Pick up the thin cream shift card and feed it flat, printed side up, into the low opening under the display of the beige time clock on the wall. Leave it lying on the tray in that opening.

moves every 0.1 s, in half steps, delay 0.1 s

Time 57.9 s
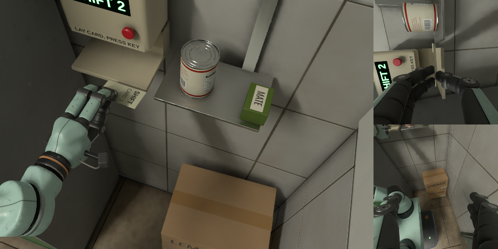C559 R471652173533567567584511447153t500408677i515590678m485590678e368635101 L459646354533517593495599484000t500510675i515490678m485490678e353649268

L440508525e459544498
L462504515e477526494
L482502507
hold
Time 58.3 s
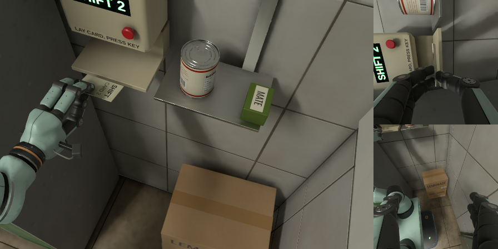C559 R471652174533567566584511447153t500408677i515590678m485590678e368635101 L447648359533517593495598484000t500510675i515490678m485490678e343660268

Lt500491496m500509496
hold
hold
L506504511504494499500
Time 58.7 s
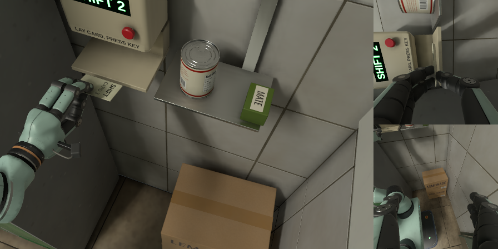C559 R471652174534567566584511447153t500408677i515590678m485590678e368635101 L447648359533517593495598484000t500510676i515490678m485491678e343660268

L512510521510488499500
L519516531514484497500
L519518537516480496500
L515518533516484496500
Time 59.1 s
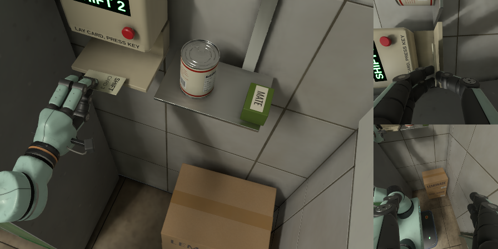C559 R471652174534567566584511447153t500408677i515590678m485590678e368635101 L450650364524510596497600491000t500510676i515490678m485491678e348654268

L512516524514490497500
L507514516510494499500
L506512511507496499500
L504506507
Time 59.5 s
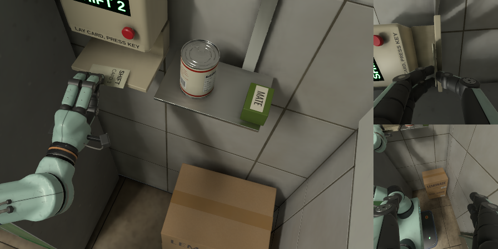C559 R471652174534567566584511447153t500408677i515590678m485590678e368635101 L452653369517500599500600500000t500510676i515490678m485491678e356647271

hold
hold
hold
Lt500493497i500507497m500506497
Lt500498499i500502499m500502499
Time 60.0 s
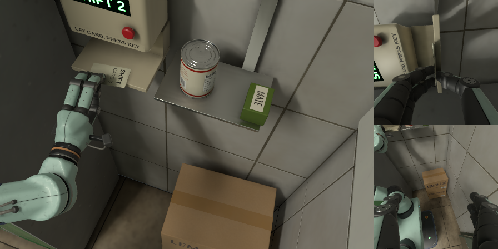C559 R471652174534567566584511447153t500408677i515590678m485590678e368635101 L452653370517500599500600500000t500510676i515490678m485490678e357646272

Lt500501500i500499500m500499500
hold
Lt500501500i500499500m500499500
Lt500501500i500499500
Lt500503500i500497500m500497500
Lt500508500i500493500m500494500
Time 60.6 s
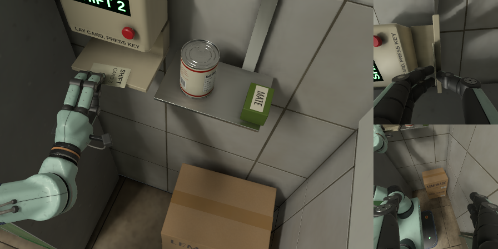C559 R471652174534567566584511447153t500408677i515590678m485590678e368635101 L452653370517500599500600500002t500512676i515488678m485488678e357646272

Lt500511500i500490500m500490500
Lt500510501i500490500m500490500
hold
hold
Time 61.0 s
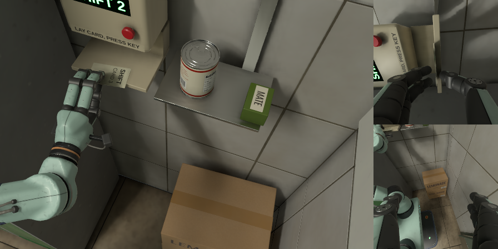C559 R471652174534567566584511447153t500408677i515590678m485590678e368635101 L452653370517500599500600500022t500523676i515479678m485479678e357646272

L501502501t500502500
L507508507497500500500t500501500
L517514514493498501500
L525510517490498501500
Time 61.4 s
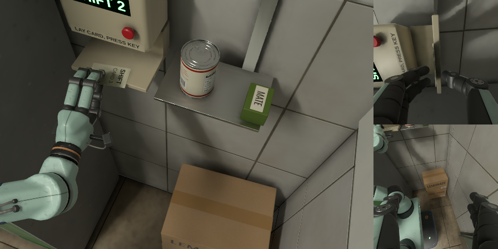C559 R471652173534567566584511447153t500408677i515590678m485590678e368635101 L453655371517501599500600499026t500525677i515476678m485477678e359645273

L528504517490500501500
L518506510493502501500
L506510506
L503508511500508500500
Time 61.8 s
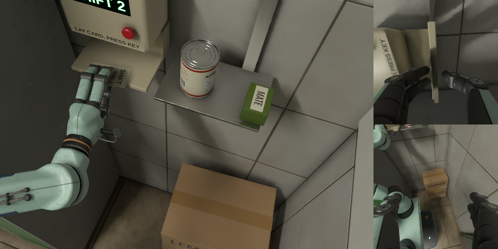C559 R471652174534567566584511447153t500408677i515590678m485590678e368635101 L457656374516507598499600493026t500525677i515476678m485477678e362643276

L505504523500514500500
L505502531499518499500i500501500
L504500530500518500500
L503496517
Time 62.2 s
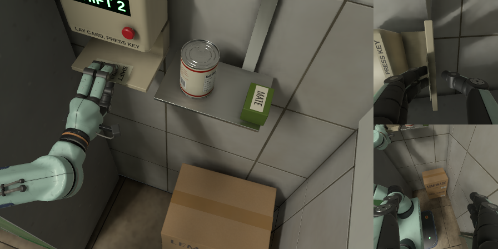C559 R471652174533567566584511447153t500408677i515590678m485590678e368635101 L459657379526507596498600493028t500525677i515475678m485475678e357649281

L503490506500504500500i500502499m500502500
hold
L499496499m500501500
hold
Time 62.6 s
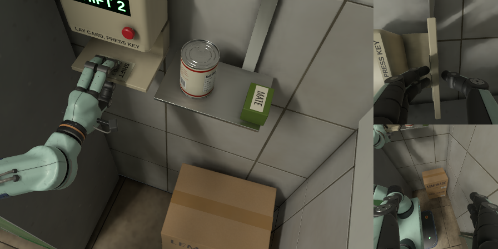C559 R471652174533567566584511447153t500408677i515590678m485590678e368635101 L459656380529507595498600493026t500525677i515477678m485477678e356650281

Li500499500
L500500497t500502500i500498501m500498500
L496498487t500505500i500494501m500494500
L492498474t500509500i500491500m500491500
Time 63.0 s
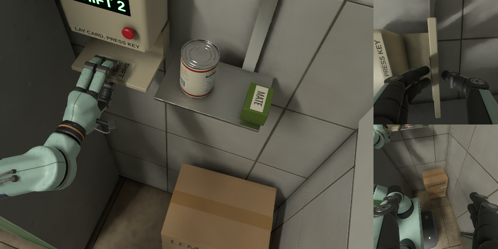C559 R471652174534567566584511447153t500408677i515590678m485590678e368635101 L459656379530507595498600493029t500527677i515475678m485475678e355650280

L484496455t500511500i500489500m500489500
L478494437t500511500i500488500m500488500
L474494425t500509500i500490500m500490500
L473494420500502500500e458532457
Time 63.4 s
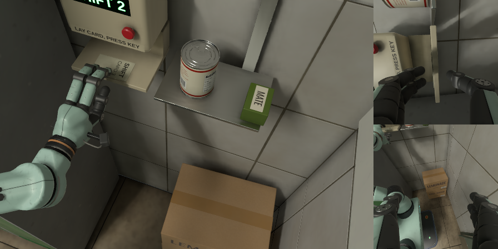C559 R471652174533567566584511447153t500408677i515590678m485590678e368635101 L454655366530507595498600493054t500539677i515463678m485462678e350653272

L473496423500504500500e454544473
L475496432e459542481
L482496447499502501500e472530485
L491498465499502501500e480524497
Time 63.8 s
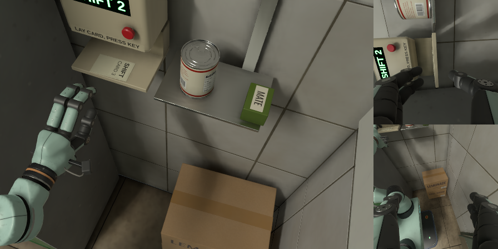C559 R471652174533567566584511447153t500408677i515590678m485590678e368635101 L449654353531507595498600494060t500541677i515459678m485460678e343660267

L495500483e489514506
L499500496
hold
hold
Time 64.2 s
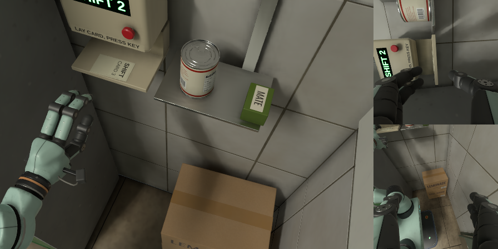C559 R471652174533567566584511447153t500408677i515590678m485590678e368635101 L449654349532507594498600493060t500541677i515459678m485459678e340663267

hold
hold
hold
hold
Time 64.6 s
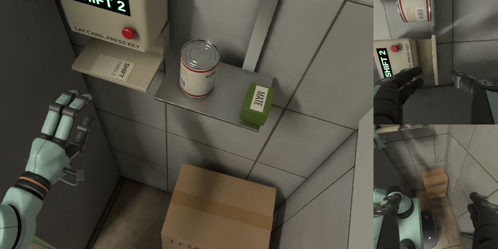C559 R471652174534567566584511447153t500408677i515590678m485590678e368635101 L449654349532507594498600493060t500541677i515459678m485459678e340663267

hold
hold
hold
hold
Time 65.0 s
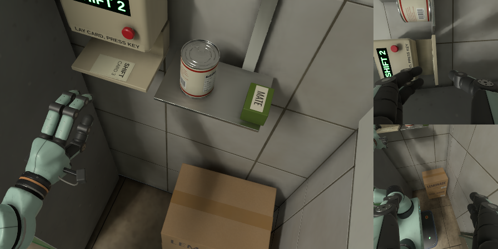C559 R471652174534567566584511447153t500408677i515590678m485590678e368635101 L449654349532507594498600493060t500541677i515459678m485459678e340663267

done
